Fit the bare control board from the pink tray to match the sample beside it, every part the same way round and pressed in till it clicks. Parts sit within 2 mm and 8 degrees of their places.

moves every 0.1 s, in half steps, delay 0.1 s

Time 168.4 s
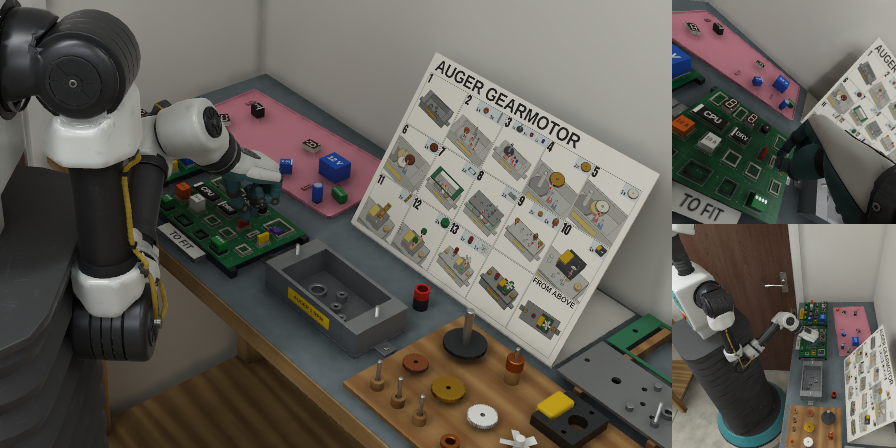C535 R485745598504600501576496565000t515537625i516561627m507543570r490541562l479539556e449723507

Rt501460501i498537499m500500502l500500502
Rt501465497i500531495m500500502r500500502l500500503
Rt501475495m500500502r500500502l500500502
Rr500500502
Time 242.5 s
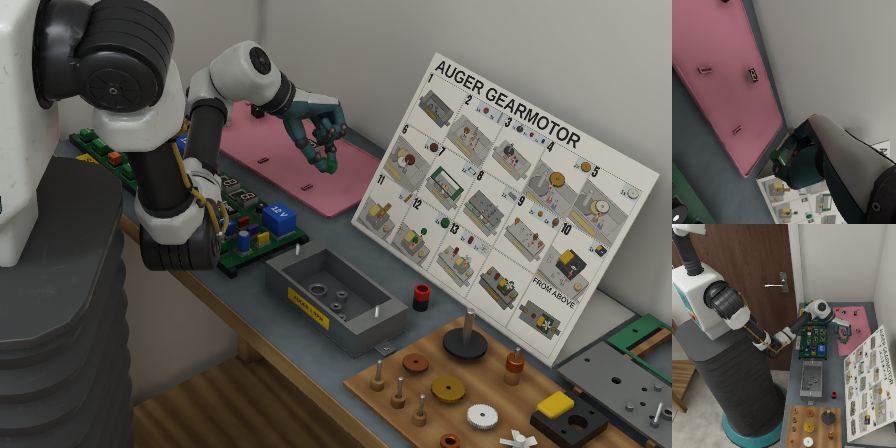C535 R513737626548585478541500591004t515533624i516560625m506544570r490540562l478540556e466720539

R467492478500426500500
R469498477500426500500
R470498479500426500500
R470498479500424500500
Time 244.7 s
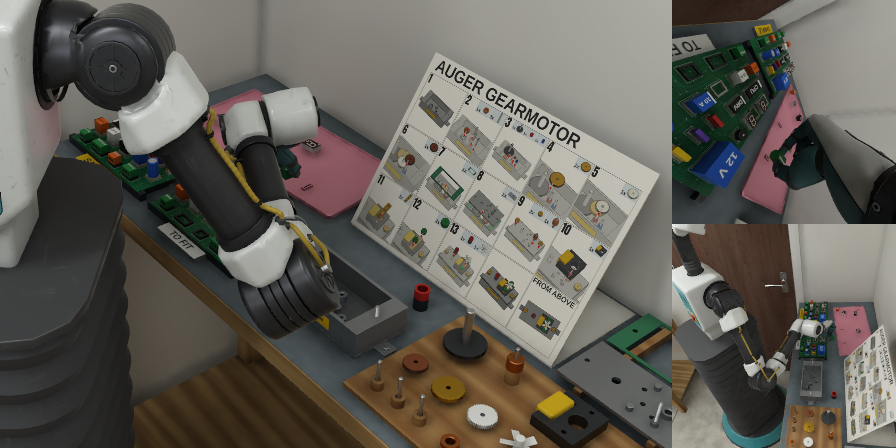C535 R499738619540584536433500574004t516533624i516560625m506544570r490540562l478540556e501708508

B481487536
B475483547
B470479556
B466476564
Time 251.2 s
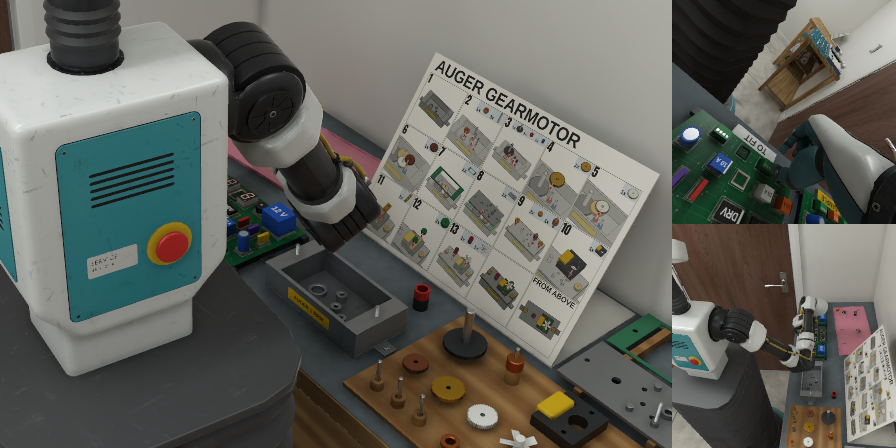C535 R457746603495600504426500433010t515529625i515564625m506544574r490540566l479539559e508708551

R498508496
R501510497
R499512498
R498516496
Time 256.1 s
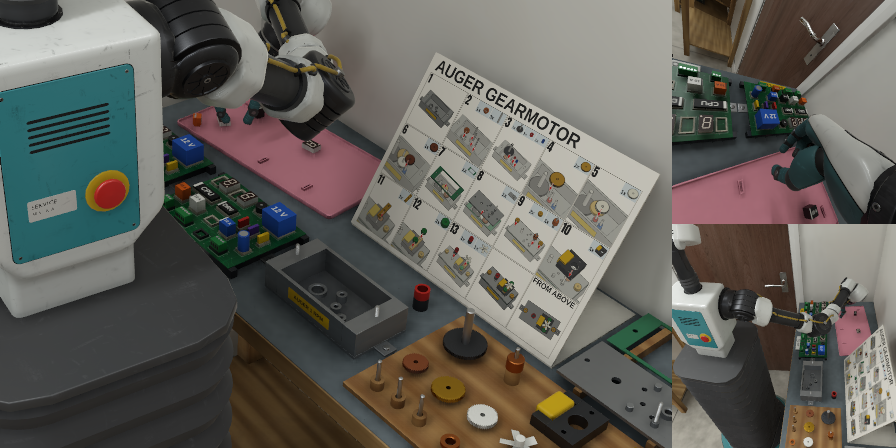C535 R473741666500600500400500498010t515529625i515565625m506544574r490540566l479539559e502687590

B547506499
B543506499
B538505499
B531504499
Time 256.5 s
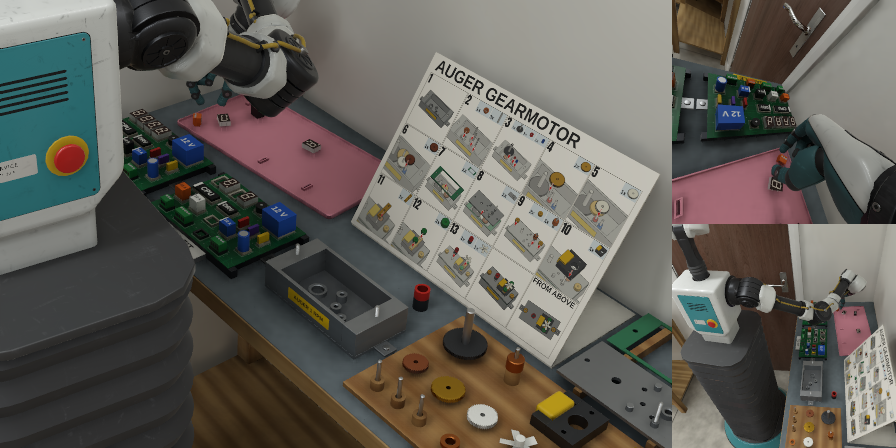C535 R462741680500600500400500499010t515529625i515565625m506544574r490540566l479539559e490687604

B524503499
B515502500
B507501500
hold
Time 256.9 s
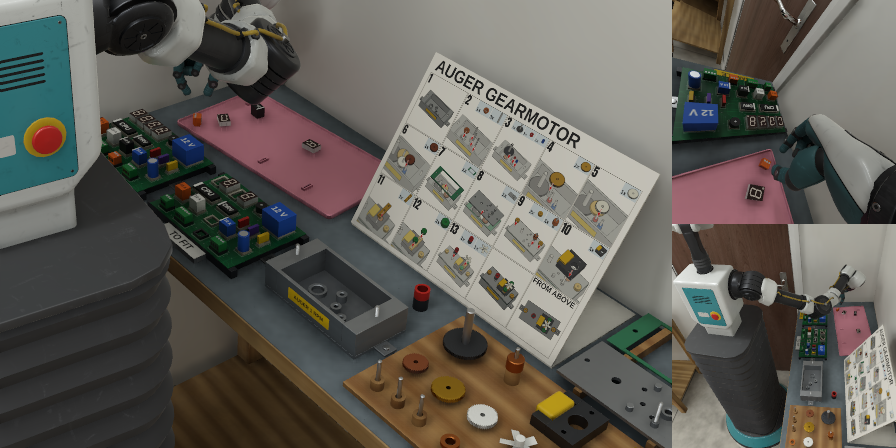C535 R457741685500600500400500499010t515529625i515565625m506544574r490540566l479539559e486687609

hold
hold
hold
hold
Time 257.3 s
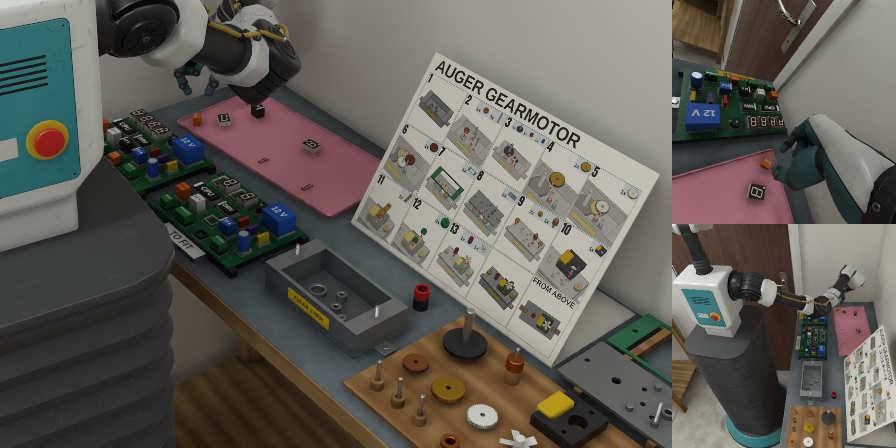C535 R458741684500600500400500499010t515529625i515565625m506544574r490540566l479539559e486687609

R497504499
R497510499
R495524498
R495534498
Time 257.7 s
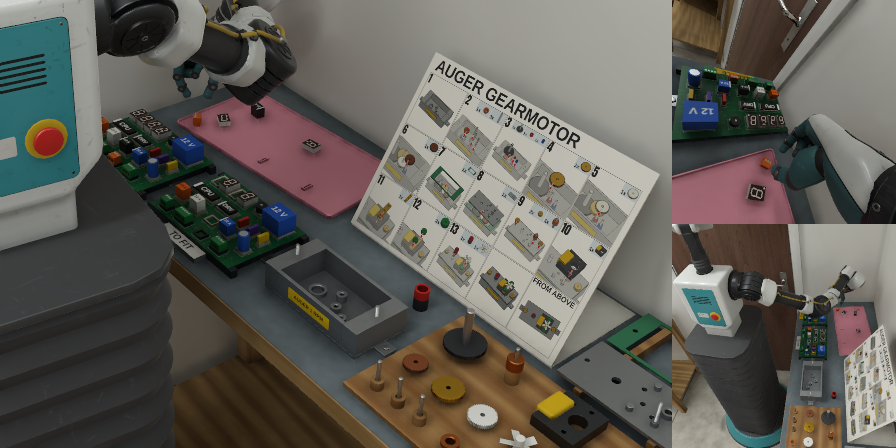C535 R457744685500600500400500499010t515529625i515565625m506544574r490540566l479539559e484688610

R496534497
R499522498
R499510498
hold
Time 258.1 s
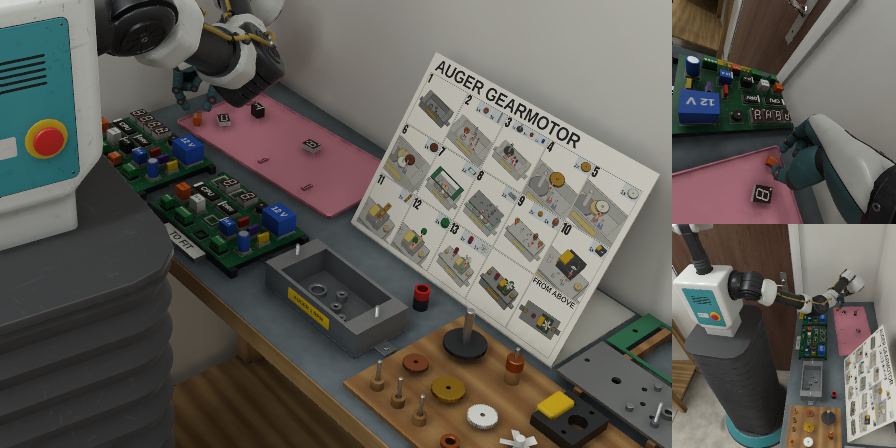C535 R457750685500600500400500499010t515529625i515565625m506544574r490540566l479539559e480689610

R498496496
hold
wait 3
R500496496
hold
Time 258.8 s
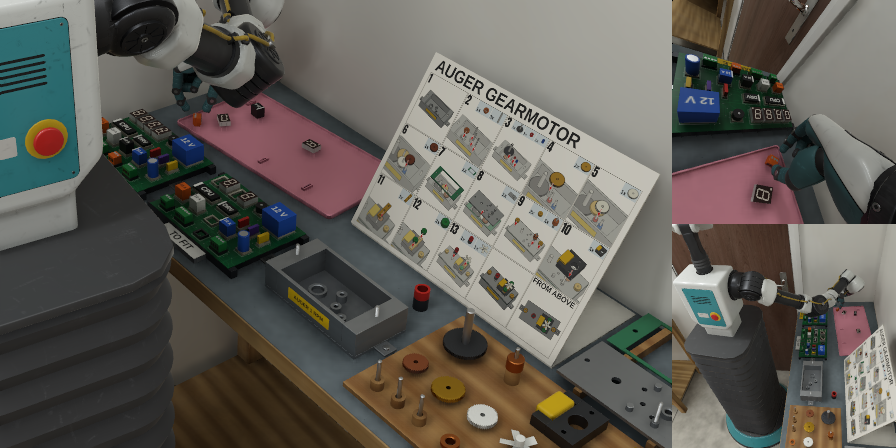C535 R457750685500600500400500499010t515529625i515565625m506544574r490540566l479539559e480689610

hold
hold
R499504494499502498500
R501512493
R500518491
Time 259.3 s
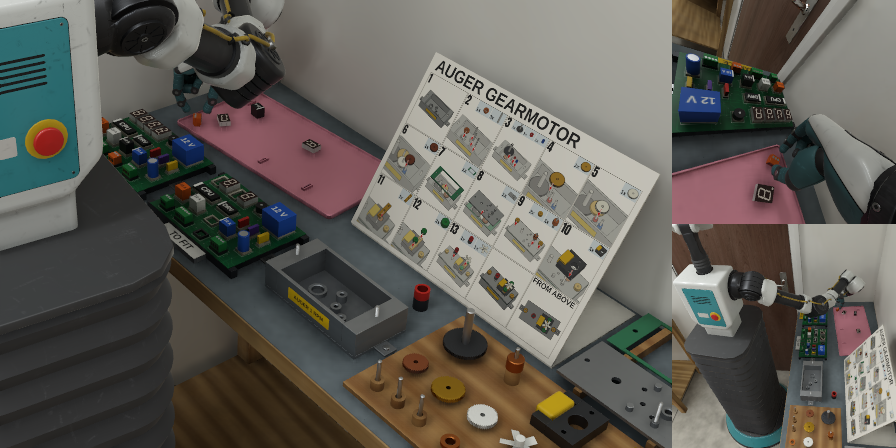C535 R457751685500600499400500500010t515529625i515565625m506544574r490540566l479539559e480690610

R500514496t500506500i500495500
R500510496
R499504498t500506500i500495500
Ri501495500
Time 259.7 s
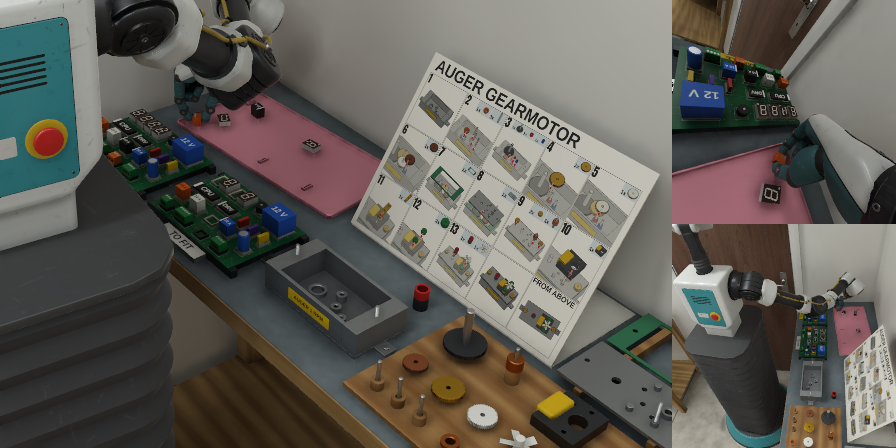C535 R458754684500600499400500500004t515533625i515561626m506544574r490540566l479539559e479690610

Rt500504499i500496499m500500499r500500499
Rm500500498r500500498l500500498
Rm500500497r500500497
Rm500500497l500500498
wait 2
R498488496502502499500m500500499r500501499l500501499
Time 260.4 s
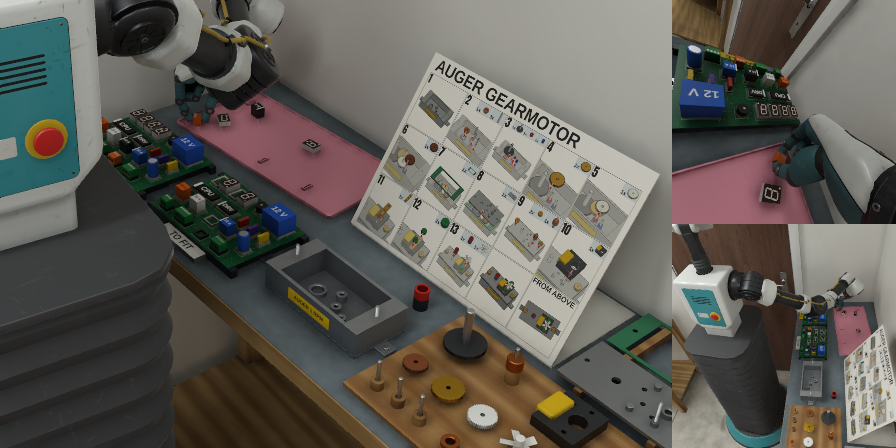C535 R458754684500600499400500500004t515534625i515560626m506544571r490540563l479539557e479690610

R496478495502506499500
R489460496500518500500
R483446497500532500500
R471438496500548500500
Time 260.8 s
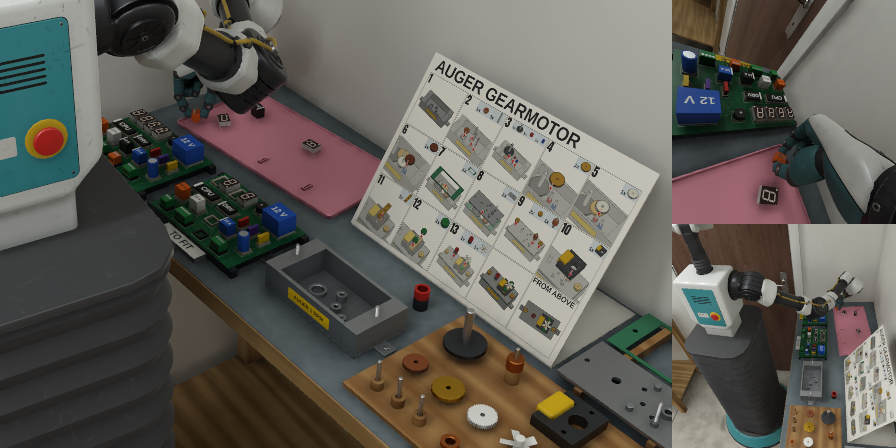C535 R456750684501600499400501508004t515534625i515560626m507544570r490541562l479540556e486691606

R464444495501558502500
R462460494501560502500
R464476495501558502500
R474494497500544500500
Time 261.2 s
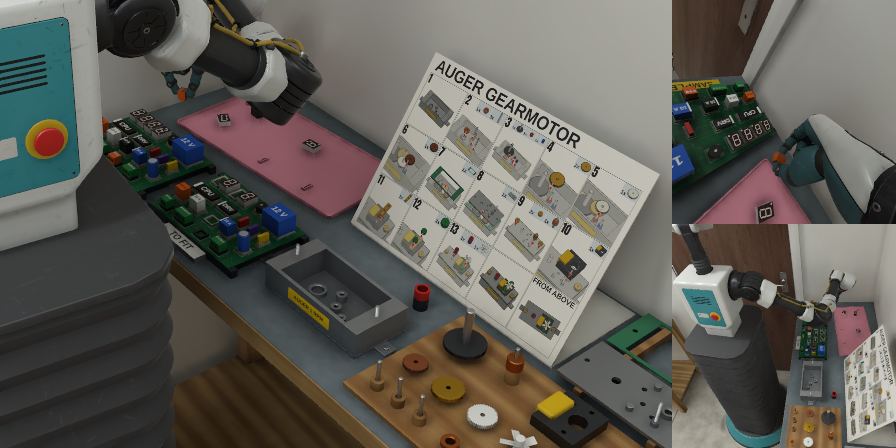C535 R450740684501600500411501545004t515534625i515560626m507544570r490541562l479540556e496691598

R481504498500528500500
R491506500500512500500
hold
hold
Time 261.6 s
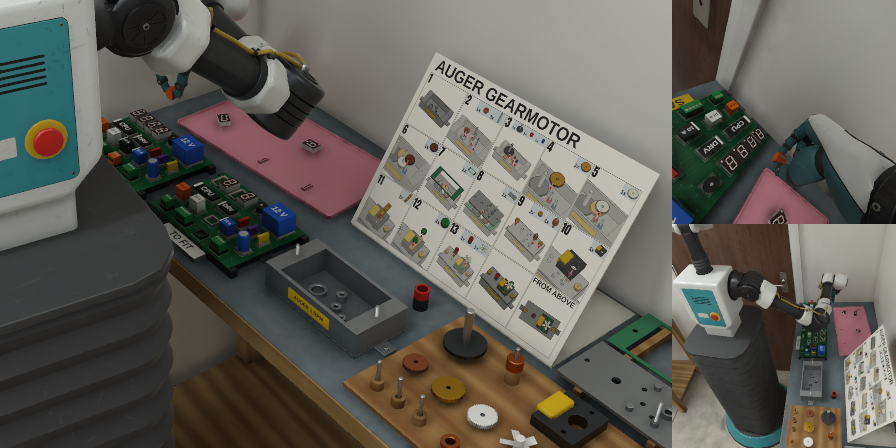C535 R447741684500600500420501560004t515534625i515560626m507544570r490541562l479540556e495693596

hold
B499501500
B491504500
R498496496 B478510500
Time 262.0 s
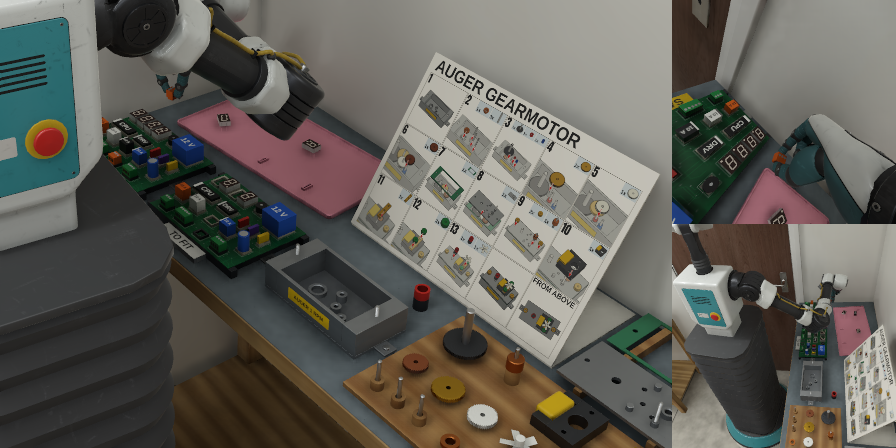C535 R447742683500600499420501560004t515534625i515560626m507544570r490541562l479540556e495693595

B468516500
B468517500
B479511500
R497500504500502500500
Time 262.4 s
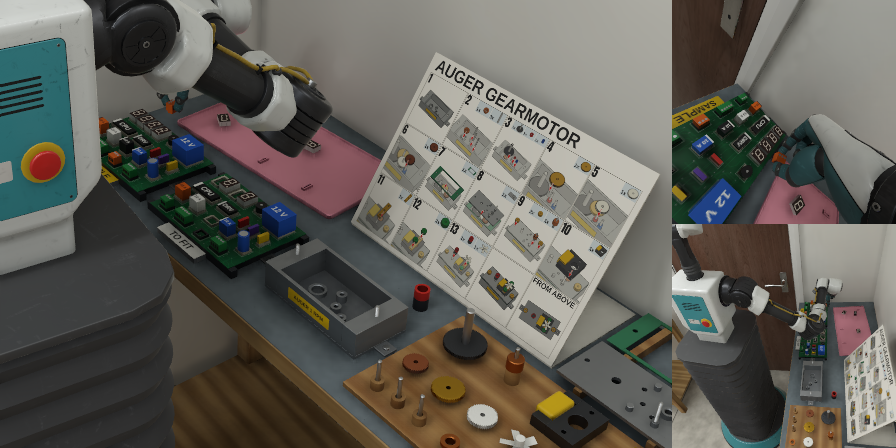C535 R449740667501600501420500560004t515534625i515560626m507544570r490541562l479540556e497693581

hold
hold
hold
hold
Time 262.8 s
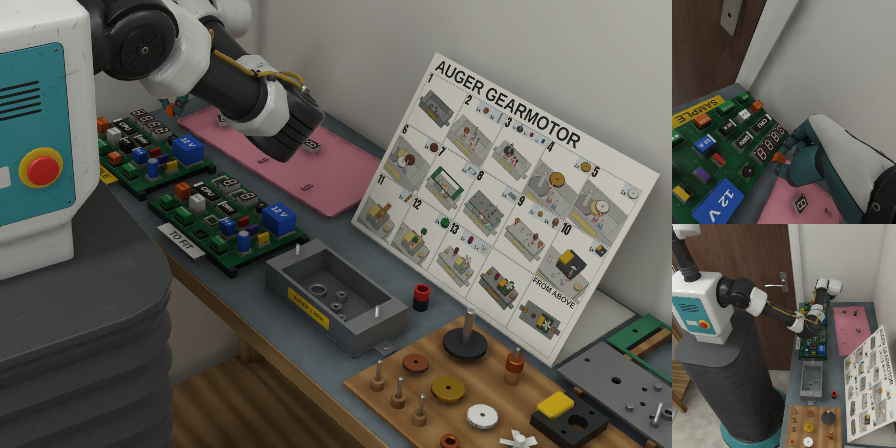C535 R448742671500600499420501561004t515534625i515560626m507544570r490541562l479540556e496694582

hold
hold
hold
hold
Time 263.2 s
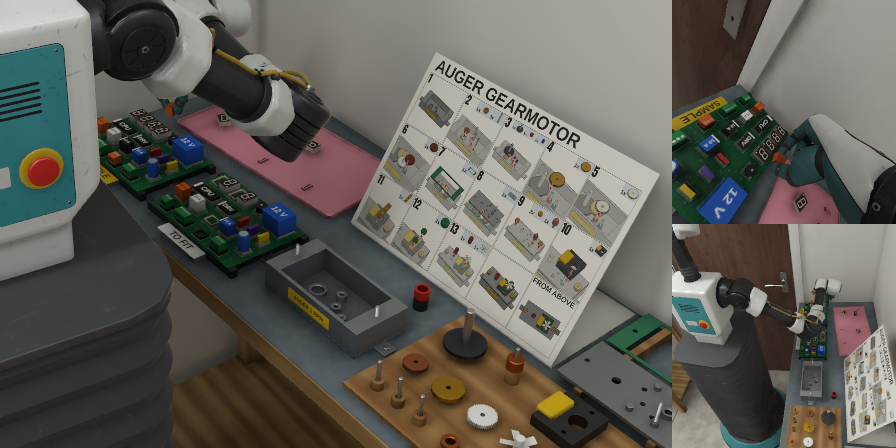C535 R448741669500600500420500560004t515534625i515560626m507544570r490541562l479540556e497693582

hold
R501492493500508500500
R503486479500520500500
R510488460501538497500
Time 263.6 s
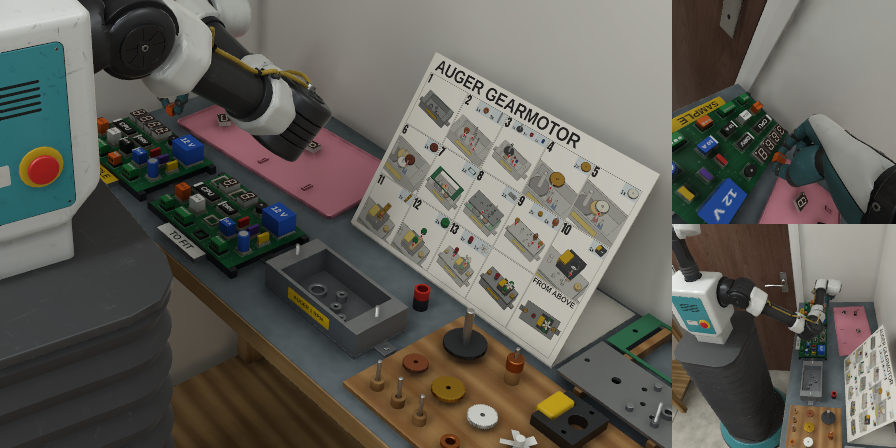C535 R449740668500600500424500565004t515534625i515560626m507544570r490541562l479540556e500692580

R512492446501552497500t501504499
R514496436500560500500
R513496434501562502500
R513498430500566500500
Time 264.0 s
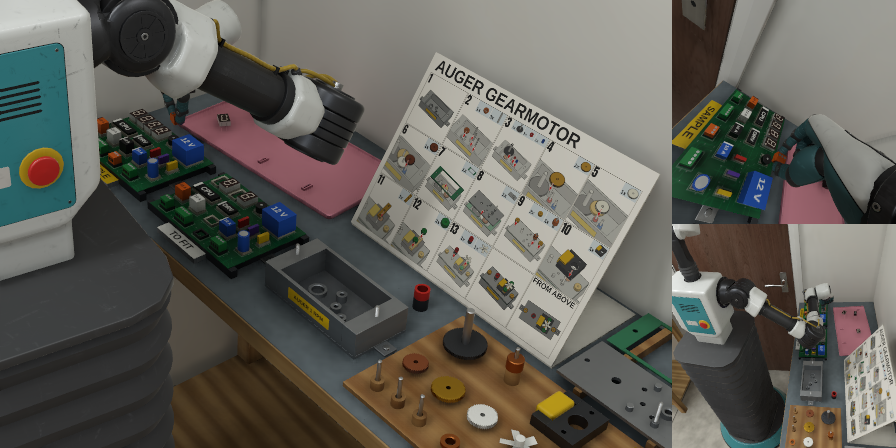C535 R452740656501600500455500589004t515534625i515560626m507544570r490541562l479540556e511687570

R514498422500570500500
R517498414500576500500
R521498406499578498500
R523498400499580498500
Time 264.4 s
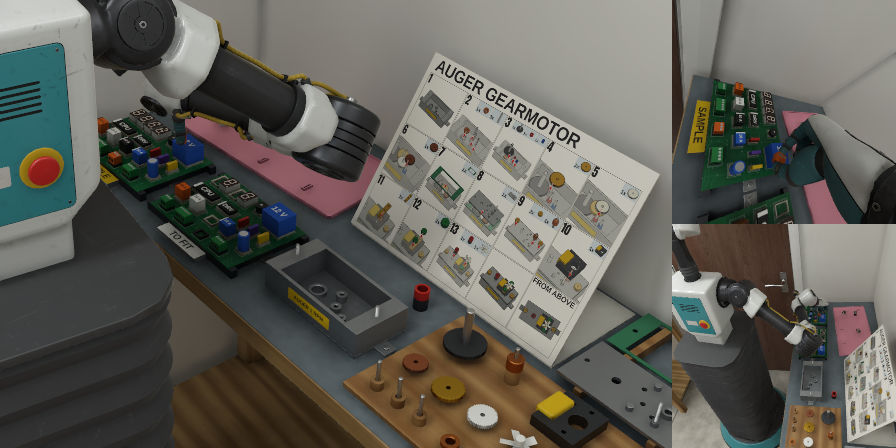C535 R456739639501600500504500600004t515534625i515560626m507544570r490541562l479540556e513692558

R525498395499578498500
R526498388499576498500
R526500383497570499500
R525504386497562499500
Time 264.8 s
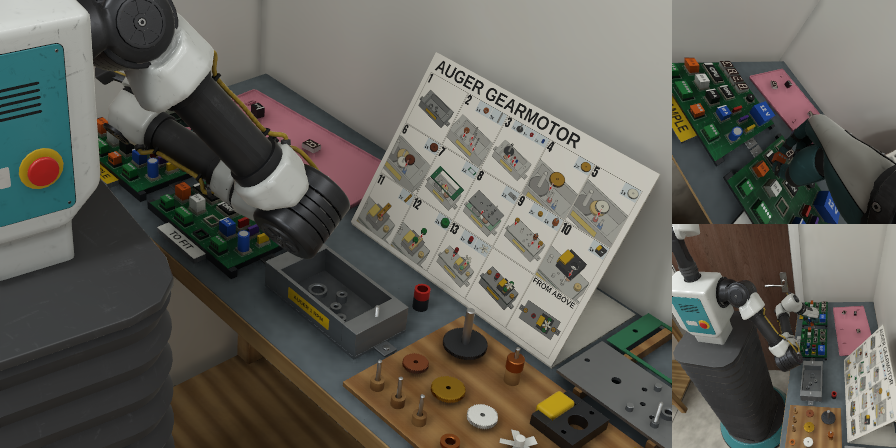C535 R462739617501600500554499584004t515534625i515560626m507544570r490541562l479540556e500707536

R523512394496554497500
R520524411496542497500
R511540435496528500500
R505544464497514499500
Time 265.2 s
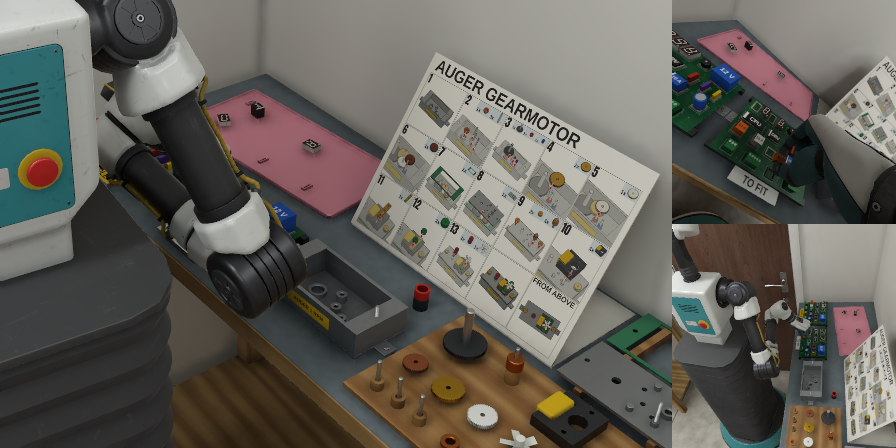C535 R467743599501600499576500565004t515534625i515560626m507544570r490541562l479540556e489711517

R499536485497506499500
R496520497
hold
R496500502500500500500
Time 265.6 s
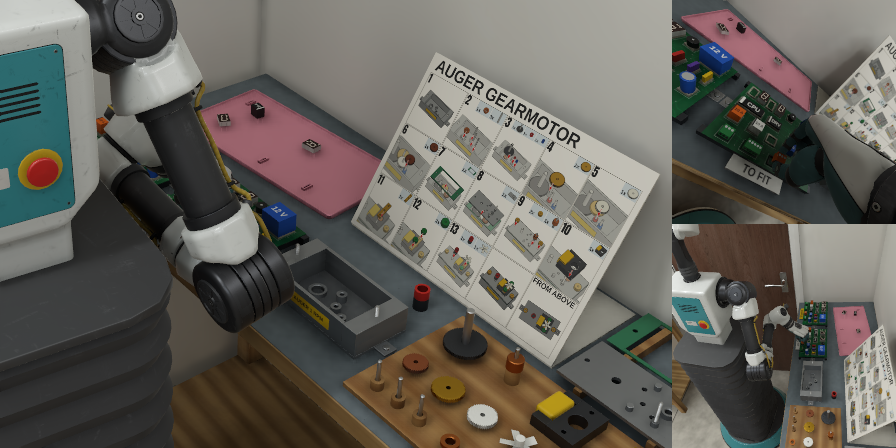C535 R467749597502600498578500562004t515534625i515560626m507544570r490541562l479540556e487712514

hold
R497498499
hold
hold
hold
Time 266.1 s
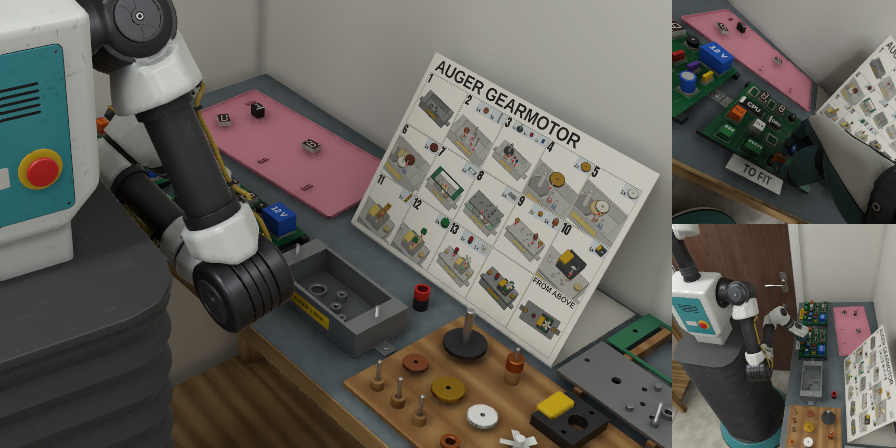C535 R467749597501600498578500562004t515534625i515560626m507544570r490541562l479540556e487712513

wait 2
R495500503
hold
R495498503
hold
R496498502
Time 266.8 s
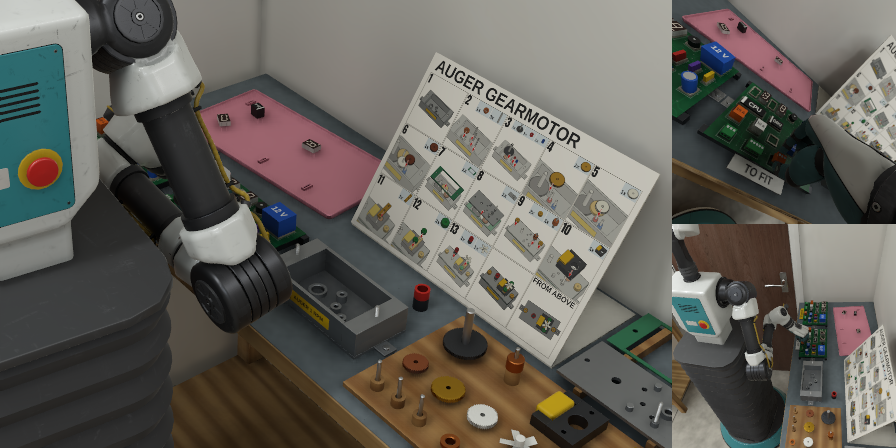C535 R467749597501600498578500562004t515534625i515560626m507544570r490541562l479540556e486712514

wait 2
R497500499498498496500
R496502497496496495500
R497506499
R498506501
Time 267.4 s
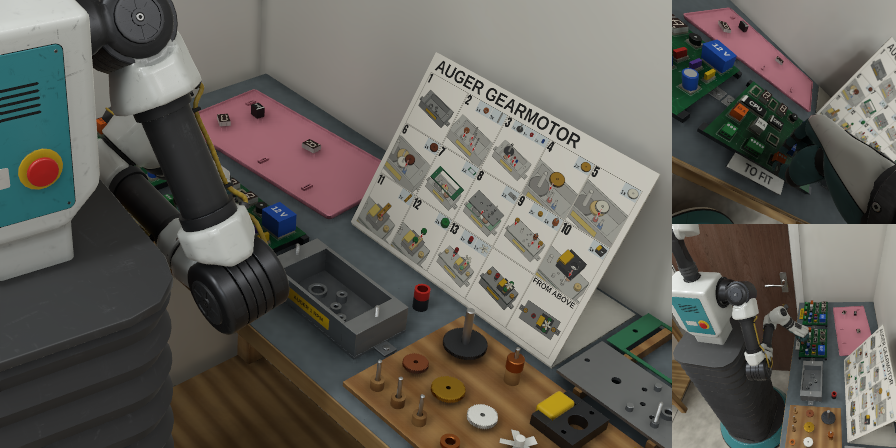C535 R467750597503600496577500564004t515534625i515560626m507544570r490541562l479540556e485712514

R498508501
R497506499
hold
hold
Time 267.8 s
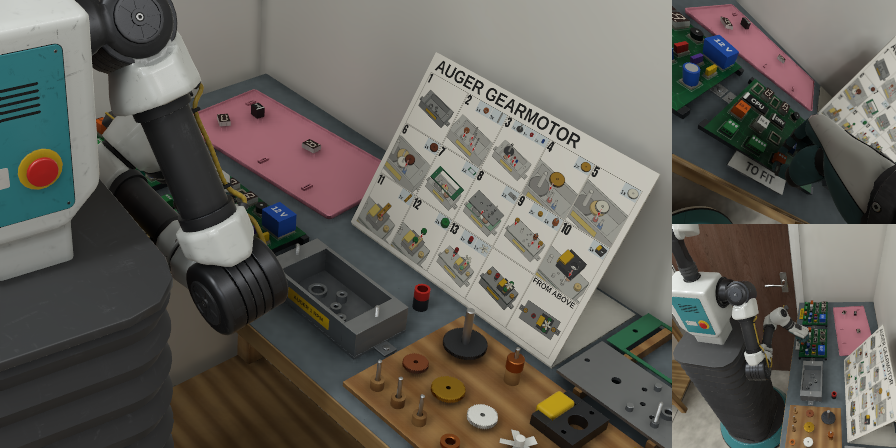C535 R467751597503600496577500564004t515534625i515560626m507544570r490541562l479540556e485712513

Rt500503499
R499498503t500501500i500499500
R499496503t500499500i500501500
R498494501t500498500i500503500
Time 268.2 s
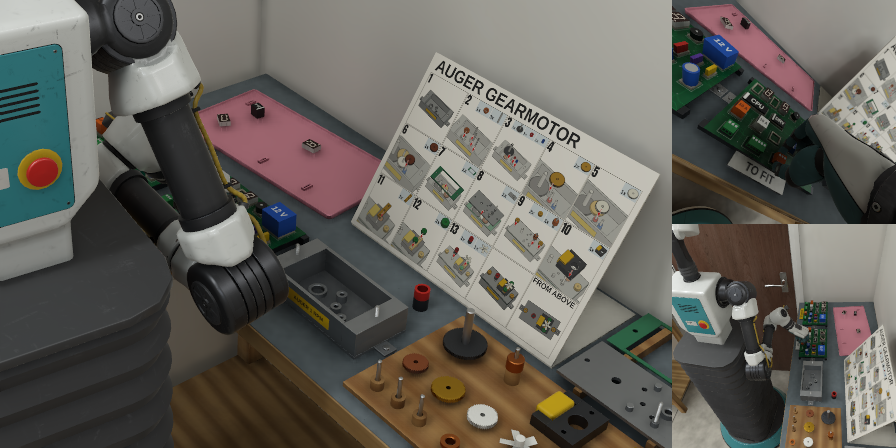C535 R467751597503600496577500564005t515532625i515560626m507544570r490541562l479540556e486712514

R496486500t500496500i499505500
R496476500t500496500
R490470494503500501500m500500501r500500501l500500501
R485472487504500505500i500501500m500500502r500500502l500500502
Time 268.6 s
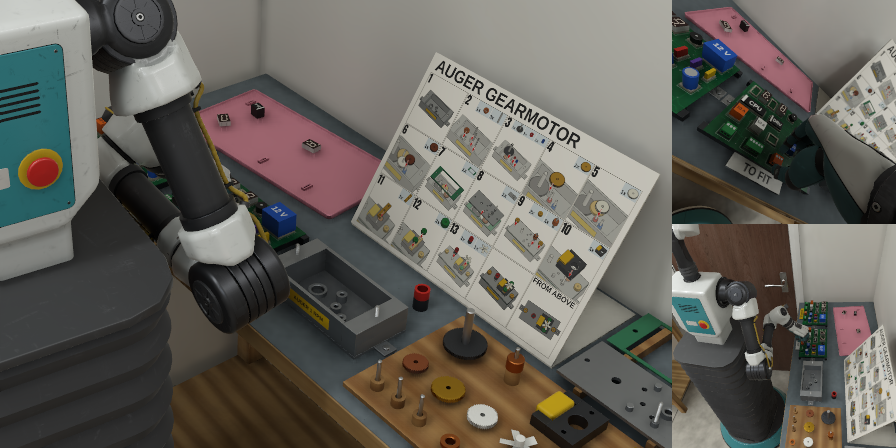C535 R467747597503600497577500564011t515528625i515565626m507544570r491541562l479540556e485712514

R482488482504500505500l500499503
R483502484504500503500m500500502r499500502
R489510490503500501500m500500502
R494512496r500499501
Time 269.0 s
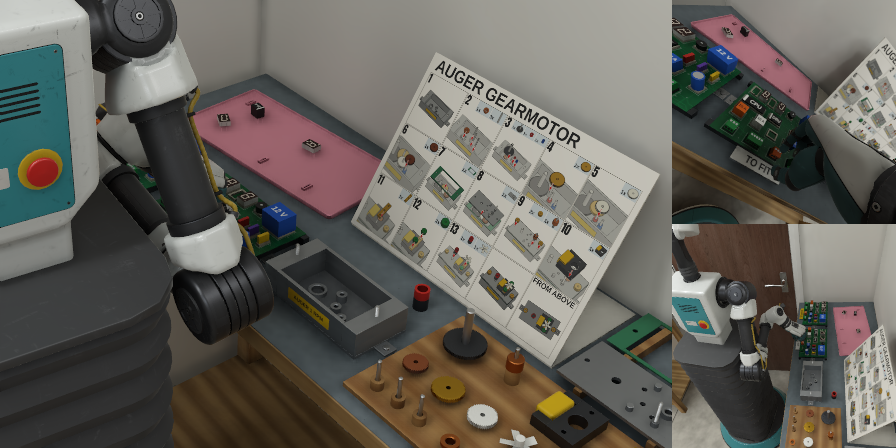C535 R464747594501600500577500564012t515528625i515565626m507544573r490541565l478539559e480712507

R497514499r500499501
R497516499498500501500t500501500m500500501
R498520496
R498524496495500503500
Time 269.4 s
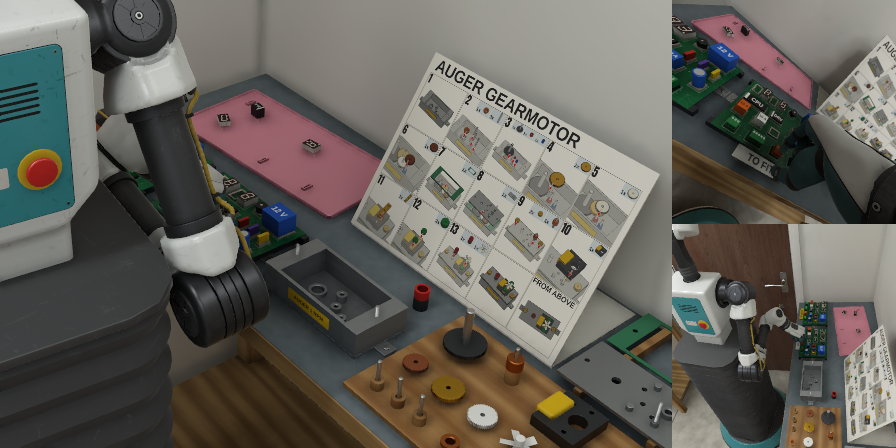C535 R464748594501600501577499564010t515529625i515564625m507544574r490540566l478539559e480712507

R497530495
R497534495492500502500
Ri500503501
R495534494
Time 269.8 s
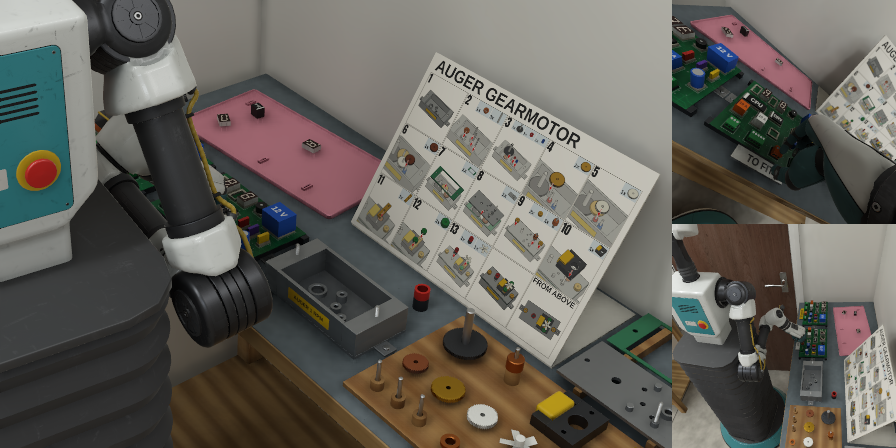C535 R465749594502600501577498564010t515529625i515563624m507544574r490540566l478539559e481712507

hold
Ri499504503
Ri499505503
R495522494493500503500
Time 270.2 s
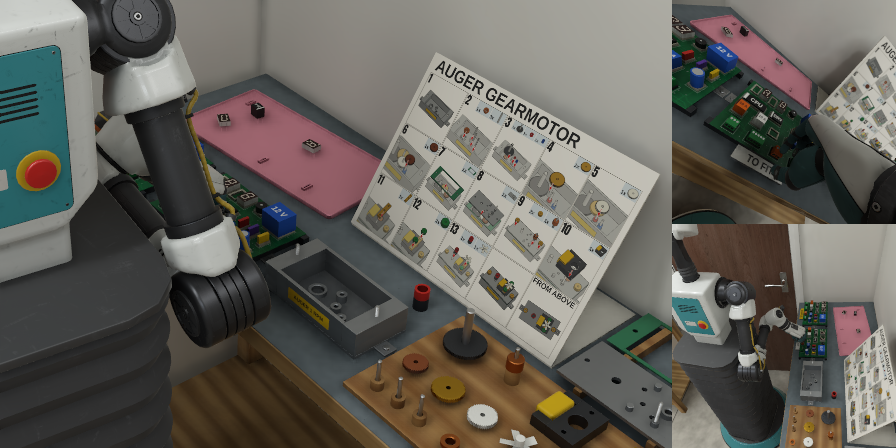C535 R465749594502600501577498564010t515529625i515563624m507544574r490540566l478539559e481712507

R495504498495500504500i499506502
R496492506i499506502
R501484521
R506474546498500501500t500499499i500504501
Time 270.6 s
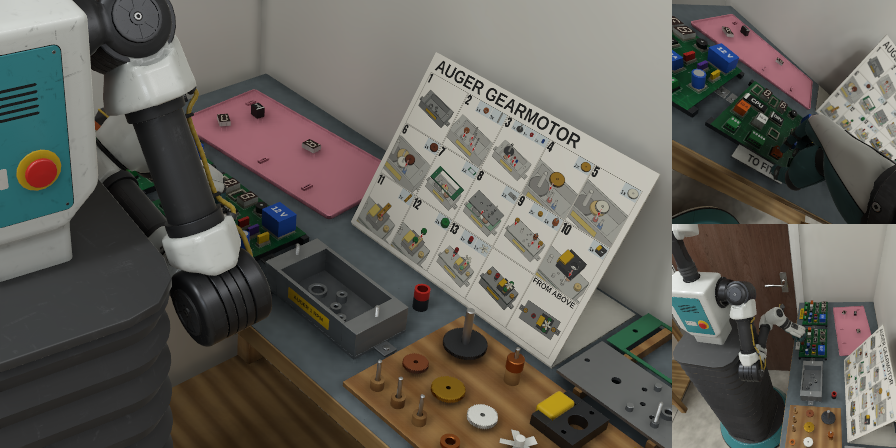C535 R465747596500600500577500564012t515529625i514568627m507544574r490540566l478539559e483712510

R512468572i500498499
R515474597500502500500
R518484613i500497499
R521492618500504500500
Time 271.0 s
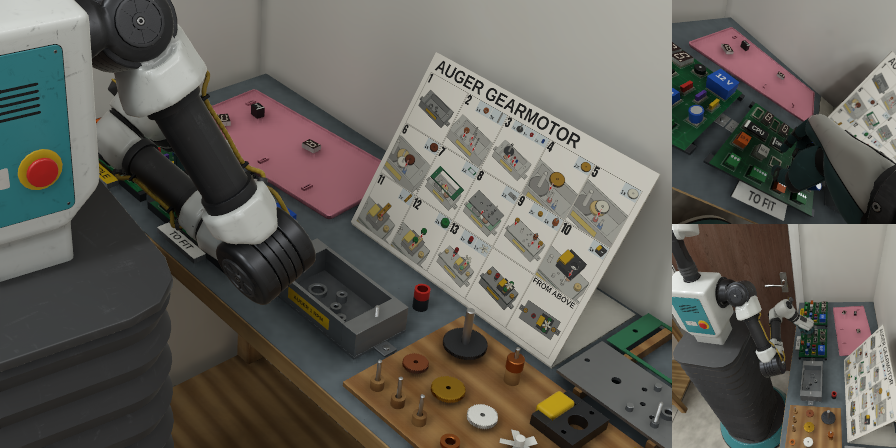C535 R468743613500600500578500563012t515528624i515566626m507544574r490540566l478539559e497710535

R521494618
R521496618500504500500
R521498618
R522498620502502499500
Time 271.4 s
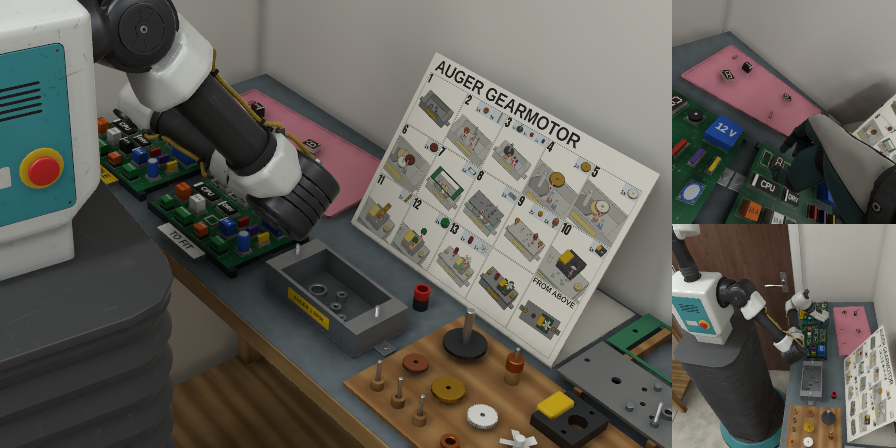C535 R473743638500600499579501561012t515528624i515566626m507544574r490540566l478539559e499705557

R523496618502502499500
R523498618502502499500
R523498618502502499500
R521498618502502499500
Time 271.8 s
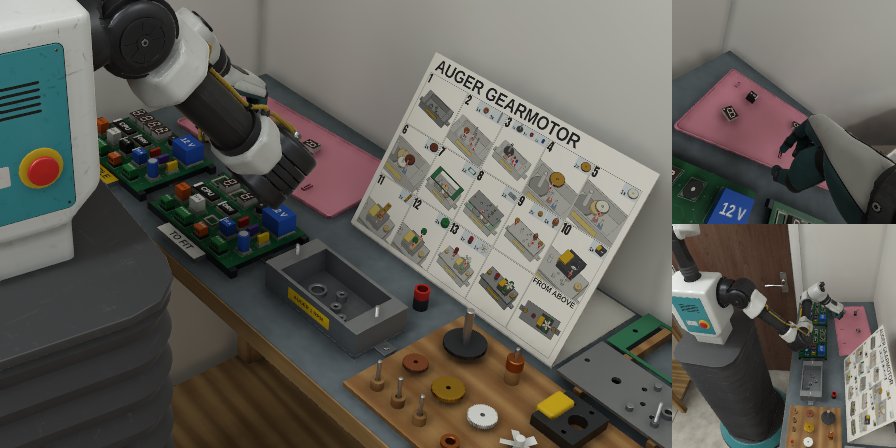C535 R478743662499600499580501560012t515528624i515566626m507544574r490540566l478539559e489705573

R521498618502502499500
R519500610501502497500
R519500600501502497500
R515504583
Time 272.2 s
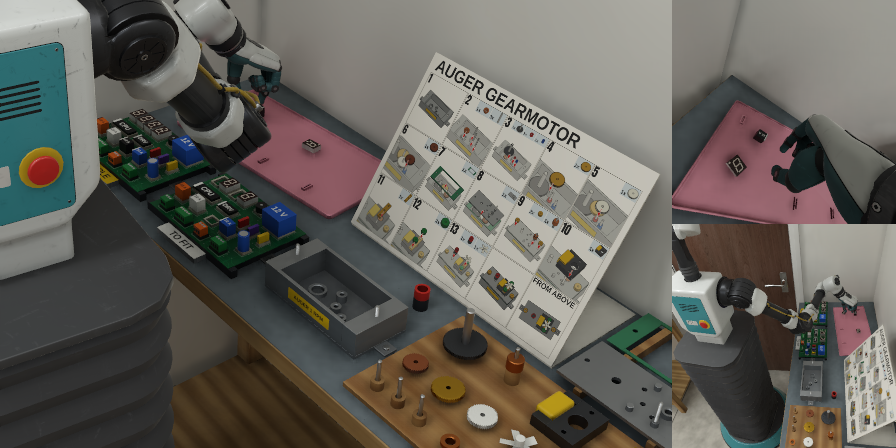C535 R483743685499600499582501558012t515528624i515566626m507544574r490540566l478539559e473700590

R510516559
R503526534
R498526510
R497518499
